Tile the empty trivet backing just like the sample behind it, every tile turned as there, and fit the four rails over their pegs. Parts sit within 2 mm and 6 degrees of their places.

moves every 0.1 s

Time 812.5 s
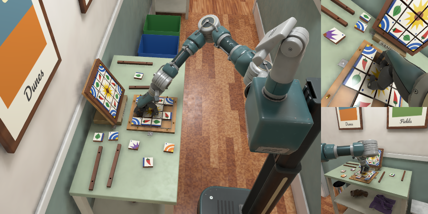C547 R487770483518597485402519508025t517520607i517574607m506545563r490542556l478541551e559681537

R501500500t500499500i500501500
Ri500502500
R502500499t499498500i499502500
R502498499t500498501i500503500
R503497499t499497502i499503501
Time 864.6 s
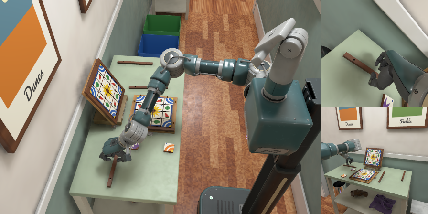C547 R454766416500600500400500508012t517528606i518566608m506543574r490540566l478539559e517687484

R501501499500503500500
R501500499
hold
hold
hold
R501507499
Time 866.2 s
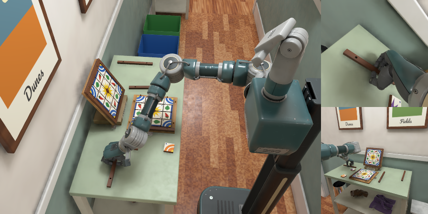C547 R454773416500600500401500510006t517531606i518560608m506543574r490540566l478539559e517692482

Rt501505497i501495497
Rm500500497l501500497
Rt500505498i501494497m500500497r500500497
R501499499i501494498m500500497l500500498
R501495499m500500497r500500497l500500498
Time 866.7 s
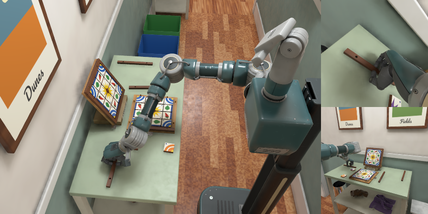C547 R454773416500600500401500510004t518533606i518560608m506543569r491540561l479539555e517692482

R501489500t500504499m500500497r499500497l500500498
R502481504m500500497l500501498e500487505
R504476511m500500497r500501497l500501498e502481512
R506477528t500504498i501495497m500500497r500501498l500501498
R509481543m500501498l500501498
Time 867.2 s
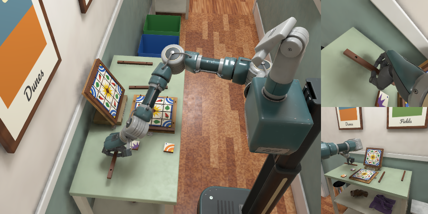C547 R455764422500600500401500510004t518533606i518559608m506543564r490541558l479541552e518686488

R511486553r500501499
R511489554500499500500m500501499l500501499
R511494554
R511496553r499501499
R511499554
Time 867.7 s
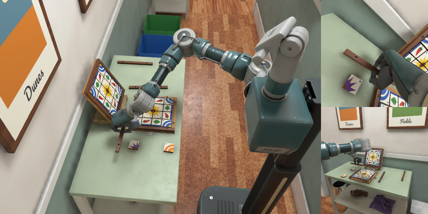C547 R460759453500600500400500509004t518533606i518559608m506545563r490542556l478542551e530683513

R511500554501499500500
R511502554
R511503553
R510505551
R509507546
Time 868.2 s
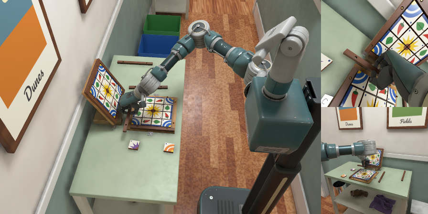C547 R465761481500600500400500508004t518533606i518559608m506545563r490542556l478542551e547683530

R507508536500499500500
R506508525
R504506513
R502504504
R501501500
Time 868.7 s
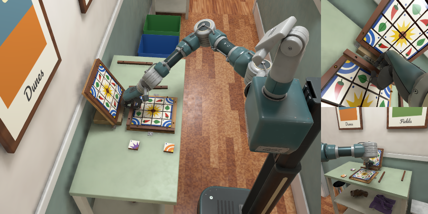C547 R467765491500600500400500507004t518533606i518559608m506545563r490542556l478542551e555685535

R501500499
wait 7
R500499498
hold
hold
hold
R500500499501499498500
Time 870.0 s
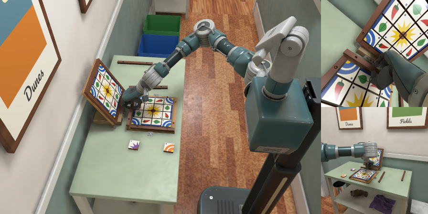C547 R467765491500600500400500508004t518533606i518559608m506545563r490542556l478542551e554685534

R499502499501499495500
R499504499
R501506499
R502506499499499500500
R501505499498499500500
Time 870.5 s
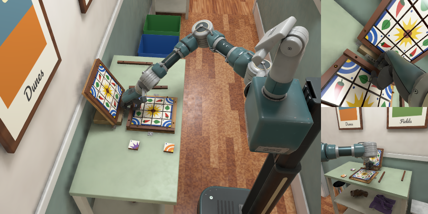C547 R467767491505600500400504506004t518533606i518559608m506545563r490542556l478542551e552685533

R501503499498500501500
hold
R501501498499500500500
hold
hold
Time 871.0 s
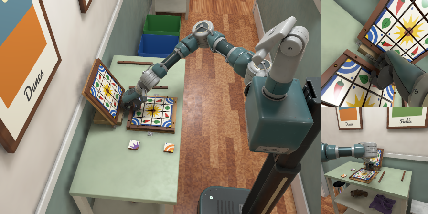C547 R467768491504600498400504506004t518533606i518560608m506545563r490542556l478542551e553686533

hold
Rt500502499i501497499
R501500499t501500500i500499500
Rt500499500i500501500
Rt500498500i500502500
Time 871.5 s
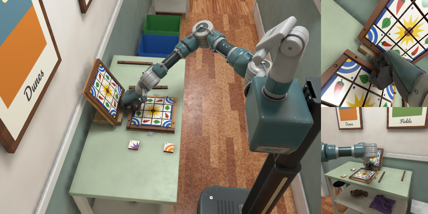C547 R467768491504600498400504506006t518532607i518561608m506545563r490542556l478542551e553686533

R501498498t500497500i500503500
R501496499t500497500i500503500
Rt500497500i499505500
Rm500500501r500500501l500500501
Rm500499506r500500503l500498504
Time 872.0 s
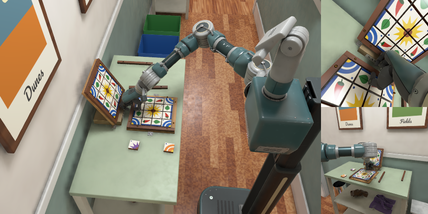C547 R467767490504600498400504506012t518528606i518565608m506545563r490542557l478542551e553686534

Rr500500503
Rr500500503l501498502
Rl501500501
Rr500499501
R501500499r500499501
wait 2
R501494499
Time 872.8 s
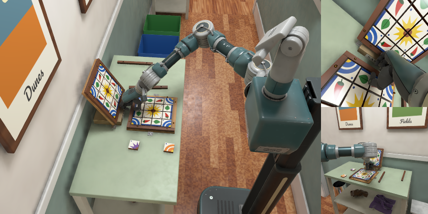C547 R467767491504600498400504506012t518528606i518566608m506544569r490541561l478540555e553686534

R502487501500501500500
R506482510501508500500m500500501r500500502l500500501
R510482519501515500500m500500503r500499503l500500502
R511486522500518501500m500500504
R511492521500518501500m500500504r500500502l500500502e510496506
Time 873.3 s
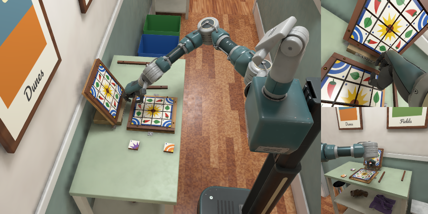C547 R470760498503600497403503526012t518528606i518566608m506543572r490540563l478540557e558684537

R510496520501519500500r500500502
R510497520501519500500r500500502l500500502
R510498519501519500500m500500501l501500501
R510499520501518500500r500500501
R510499520501518500500l501499501
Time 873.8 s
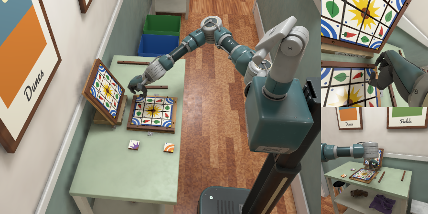C547 R475759509502600498417503556012t518528606i518566608m506543574r490540566l479540559e562683539

R511500520501519500500
R510500520501519500500
R510501520501519500500
R510501520500519501500
R510502519500518500500e502500501
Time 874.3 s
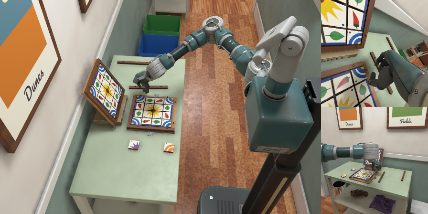C547 R480760520500600498441502581012t518528606i518566608m506543574r490540566l479539560e564684540

R510503519501518500500e499498500
R510503519501518500500
R510504519501519500500
R510504519501519500500
R509506517501519500500
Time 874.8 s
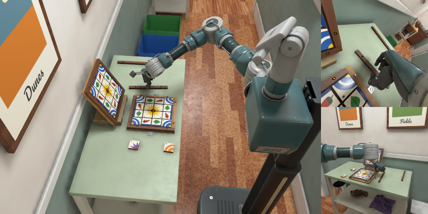C547 R484762531499600499471501596012t518528606i518566608m506543574r490540566l479539560e564685539

R508508515501518499500
R506508511501517499500
R504507506501516500500
R502504502500511500500
R501502500500506500500
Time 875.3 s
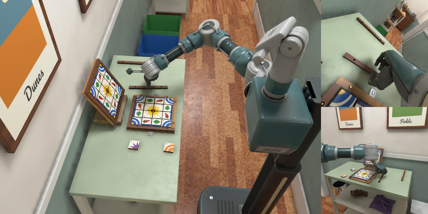C547 R486766535500600500496500600012t518528606i518566608m506543574r490540566l479539560e560687538

hold
hold
hold
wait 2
R501507499
R501515499
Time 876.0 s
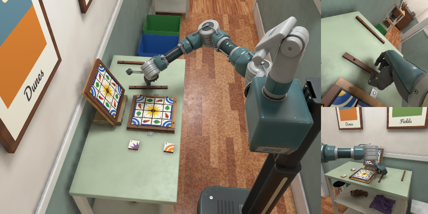C547 R486768535500600500498500600012t518528606i518566608m506543574r490540566l479539560e560688537

R501517499
R500512499t499503500i500497500e495503497
R501507499t499505500i500495500e496499498
R501503499t500505500i501495500e498499499
Ri500495500e498501499
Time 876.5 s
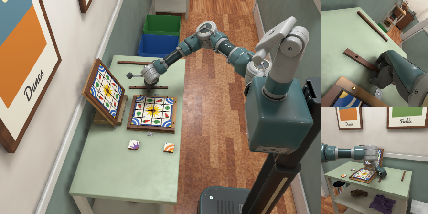C547 R486773535500600500498500600006t517532606i518562608m506543574r490540566l479539560e558689536

Ri500495500
Rt500498499i500499499
Rt500500498i501497497m500500498r500500498l500500499
Rt500504497i501496496m500500497r500500497l500500497
Ri501496498m500500497l501500497
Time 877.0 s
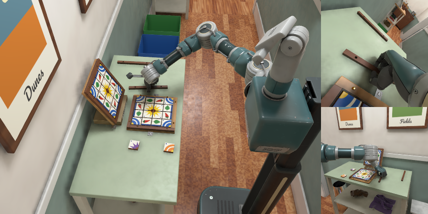C547 R486773535500600500498500600005t517532605i518560607m507543572r490540565l479539558e558689536

Rt501505499i501495499m500500497r500500497
Ri501494498m500500497r500500497l501501497
Rt501505498i501493497m500500497
Ri501493497m500500497r500500497l500500498
R501497499t500505498m500500497r500501497l500500498
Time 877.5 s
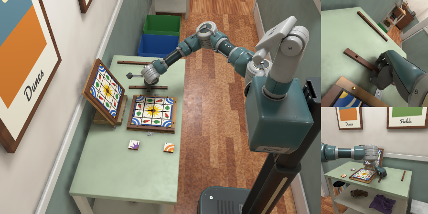C547 R486773535500600500498500600004t518533606i518560608m507544567r490540560l479540554e558689536

R501492499m500500497l500500498
R501484498t500504498i501494497m500500497r500501498l500501498
R503477495500501500500r500501498
R507475486500502500500m500501498l500501499
R512478474500503500500r500501499l500501499
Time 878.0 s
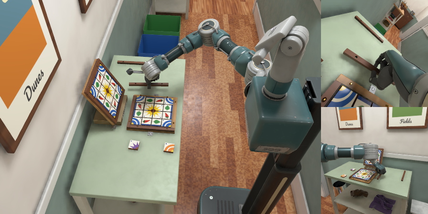C547 R488764532500600500500500600004t518533606i518560608m507544563r490541557l478541552e560686537

R515485466501504500500m500501499
R516494464500504500500r499501499
R513502469500504500500r499501499
R510507477500504499500
R507507486
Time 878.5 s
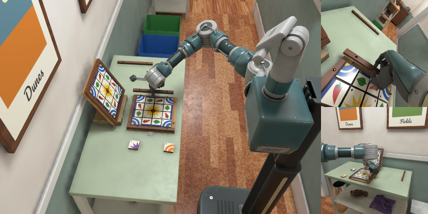C547 R494764517500600500507500600005t518533606i518560608m507545563r490543556l478542551e557687536

R504505493
R502502498500501500500
R501501499e498498499
hold
hold
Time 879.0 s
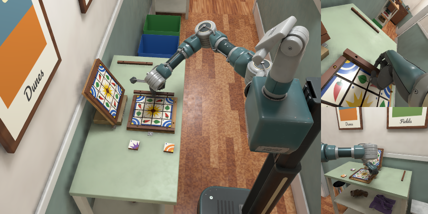C547 R495765516500600500508500600005t518533606i518560608m507545563r490543556l478542551e556687535

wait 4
R501502499501499499500
R501504499502499497500
R500506499
R500505499
R501504499501500502500
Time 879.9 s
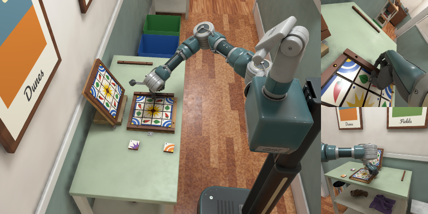C547 R495767516503600502507498600005t518533606i518560608m507545563r490543556l478542551e554688534

R502503499501500503500
hold
R501500499500500501500
hold
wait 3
R501500499t500502499i501497499
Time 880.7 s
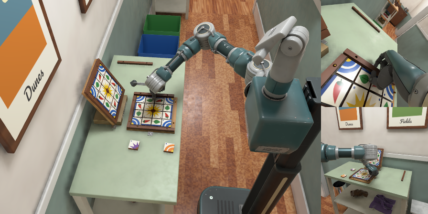C547 R495768516500600503507497600005t518533606i518560608m507545563r490543556l478542551e555689534

Rt501500500i500499500
Rt500499500i500501500
Rt500498500i500502500
R501498499t500497500i500502499
R501496499t500497500i500503499
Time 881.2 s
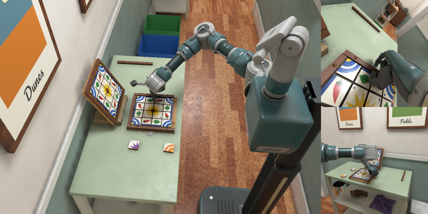C547 R495768517500600503507497600008t518531606i519562608m507545563r490543556l478542551e555689534

Rt499496500i499505499m500499504r500500503l500500502
Rt499498500i499504500m500498507r500499504l500499503
Ri499502500m500498508r500498507l501497504
Rm500500506l501498505
R501498499m500501504r500500504l500500503
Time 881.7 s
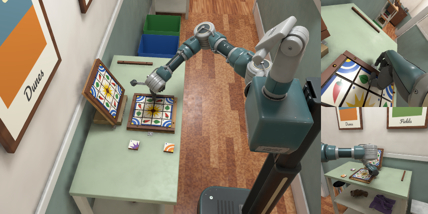C547 R495767517500600503507497600012t517528606i517566608m507543572r490540563l479539556e555689535

R501492499m500501503r500500502l500500503
R501484499r500500502
R501474499l501500502
R500468499
R501476499r500500501
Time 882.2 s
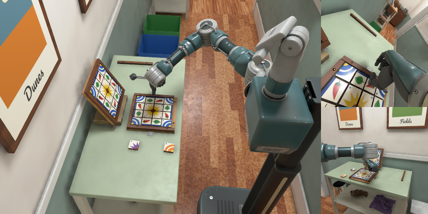C547 R495757516500600502507498600012t517528606i517566608m507544574r490541565l479539559e557686536

R501490499
hold
hold
hold
B500499500
B500496500
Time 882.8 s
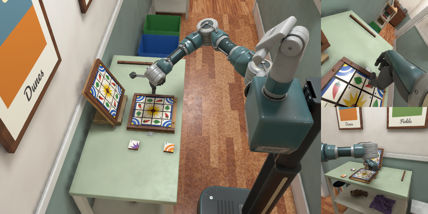C547 R495756517501600503507497600012t517528606i517566608m507544574r490541566l479540559e557685536

B500491500
B500485500
B500478500
B500472500
B500467500
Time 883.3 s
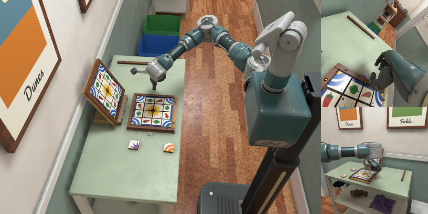C547 R495756525500600503507497600012t517528606i517566608m507544574r490541566l479540559e558685545

B500462500
B500458500
B500454500
B499451500
B499449500
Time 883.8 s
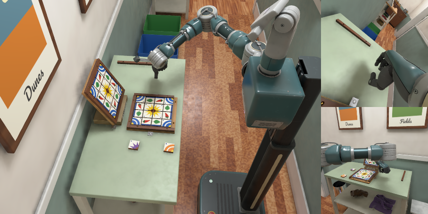C547 R497756547501600503507497600012t517528606i517566608m507544574r490541566l479540559e560685567

B500448500
B500448500
B500448500
B500450500
B500452500
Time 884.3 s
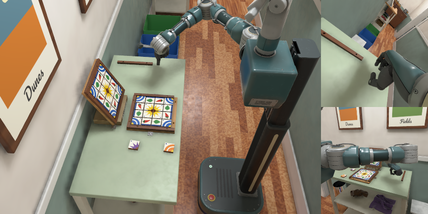C547 R499756574500600502507498600012t517528606i517566608m507544574r490541566l479540559e562685594

B500454500
B499457500
B500462500
B500467500
B500472500
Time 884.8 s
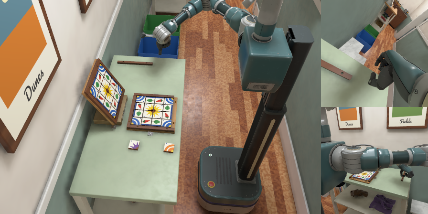C547 R501756596500600502507498600012t517528606i517566608m507544574r490541566l479540559e563685615

B500478500
B500484500
B500491500
hold
hold
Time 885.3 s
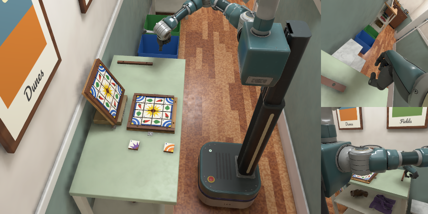C547 R502756603500600502507498600012t517528606i517566608m507544574r490541566l479540559e564685622

R488501501
R473503504
R458505502499500500500
R450507496
R449508486e461505469
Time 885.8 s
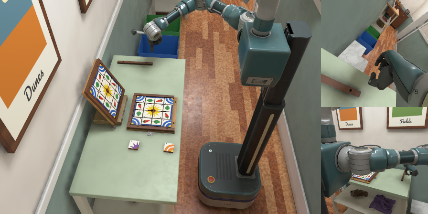C547 R486758603501600502507498600012t517528606i517566608m507544574r490541566l479540559e554687615

R453509477e462506465
R460509471499500501500e465508464
R468511469
R478511473
R487510479
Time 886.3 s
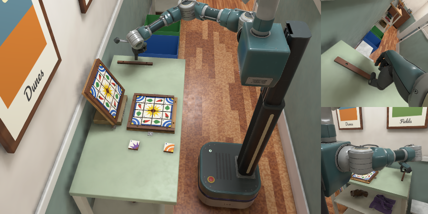C547 R466763590501600500507500600012t517528606i517566608m507544574r490541566l479540559e537691598

R494507488
R498504495
hold
R501501499
hold
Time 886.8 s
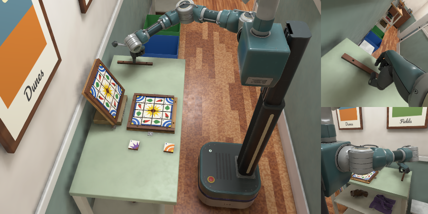C547 R464766587500600500507499600012t517528606i517566608m507544574r490541566l479540559e535693595

hold
hold
R500507498
R499514497
R500516497
R500512498t500503500i500497500
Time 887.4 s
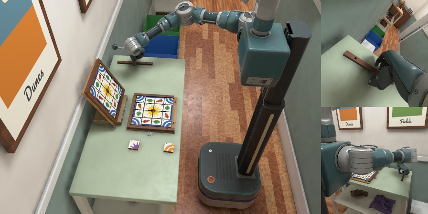C547 R464771586500600501507499600012t517528606i517566608m507544574r490541566l479540559e534695593

R501508498t500505500i500495500
R501503499
R501500499i501495500
R501500499499500500500t500502500i501495500
Rt500497500i500499500
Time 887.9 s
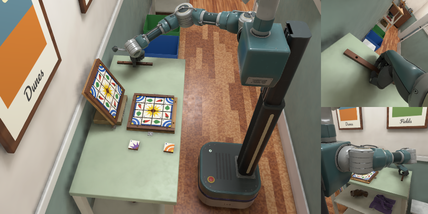C547 R464773586500600500507500600005t517532607i518560608m507544574r490541566l479540559e534697592

R501499499500500500500t500500499i500498499m500500499r500500499
R501499499t501503498i501497498m500500497r500500497l500500498
Rt501506497i501496497
Rm500500497r500500497l501500497
Rt500506498i501494497m500500497r500500497
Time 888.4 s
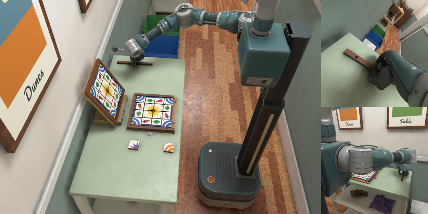C547 R464773586500600500507500600004t518533605i519560607m507544571r490541563l479540557e534697592

Ri501493498m500500497l501501498
Rt500505498m500500497r500500497l500500498
Rm500500497l500500498
hold
Rm500500497r500501497l500501498
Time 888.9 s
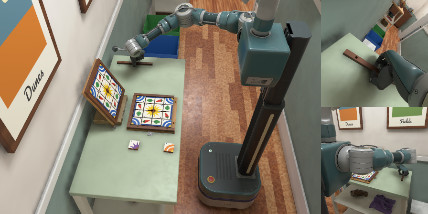C547 R464773586500600500507500600004t518533606i519560608m507544566r490540560l479540554e534697592

hold
hold
R501494499m500501498r500501498l500501498
R502488498t501504498i501494497
R504481494500497500500r500501499e501488505
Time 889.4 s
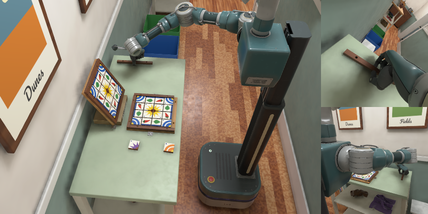C547 R464770586500600500506500600004t518533606i519560608m507545563r490542556l478542551e535696593

R508478487500494500500t500504498r500501499
R515478475500489500500
R522482464500484500500t500503498
R525487458500481500500
R526491456500481500500e502491504
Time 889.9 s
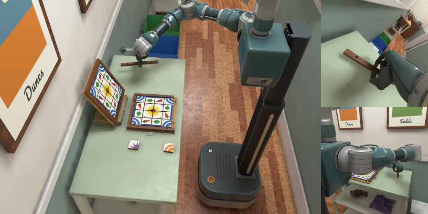C547 R473761570500600500481500598004t518533606i519560608m507545563r490543556l478542551e537690598

R526494455500481500500
R526495455500481500500
R527496455500481500500
R526497455500481500500
R526498455500481500500e493497491
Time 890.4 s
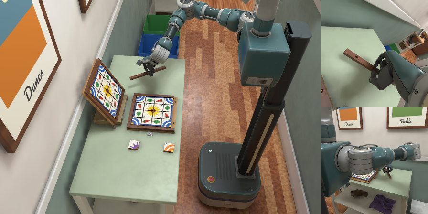C547 R487759547499600500449499586004t518533606i519560608m507545563r490543556l478542551e536688597

R526499455500481499500
R526498455500481499500
R526499455500481500500
R526500455499482500500e489502480
R526501455500482500500e488501479
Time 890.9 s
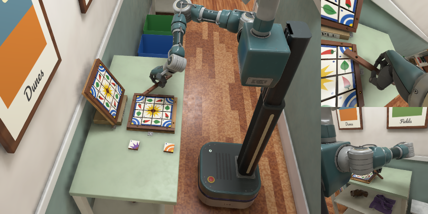C547 R498759527500600500426500567004t518533606i519560608m507545563r490543556l478542551e531688588

R526502455500481500500e488503475
R527503455500481500500e488503474
R527503455500481500500
R526504456500481500500
R525505458500481499500
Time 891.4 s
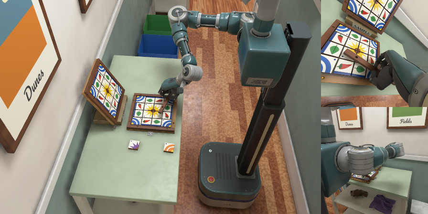C547 R512761504500600500408499538004t518533606i519560608m507545563r490543556l478542551e525690573

R522506462499481500500e494504474
R518506470499482500500e496501481
R513506479500484500500e497498489
R508505488500489500500e499501496
R503503494499494500500e500500501
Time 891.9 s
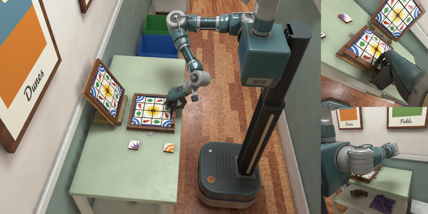C547 R520764490500600500400500509004t518533606i519560608m507545563r490543556l478542551e522691564

hold
hold
hold
hold
R501500499
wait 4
R501501499
hold
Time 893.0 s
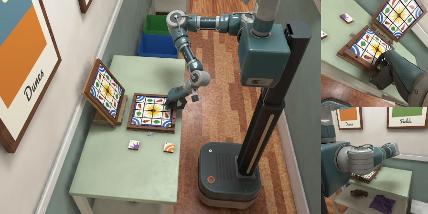C547 R520765490500600499400500508004t518533606i519560608m507545563r490543556l478542551e523691564

hold
hold
R500502498502499502500
R500504497503498503500
R501506497502498502500
